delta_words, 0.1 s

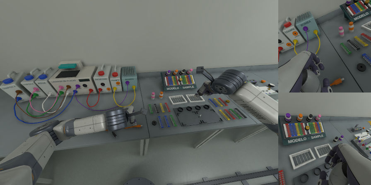R 341 386 397, -22 96 19, 67 1 74, 13, tips 17 27 106, 17 67 108, 6 44 74, -10 40 66, -21 39 59. L -25 485 293, 29 96 3, 12 0 -99, 13, tips 17 -27 106, 17 -67 107, 7 -43 74, -10 -40 66, -21 -39 59. Base. Head 0 43. Camera 581, 0 68 73, 100 0 0

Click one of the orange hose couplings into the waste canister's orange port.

R right 0 open 1t500500501i500500500m500500500r500500500l500501499 L down 40 near 1 tipaway 0t500500500i500500500m500499500r500500500l500500499 B500500500
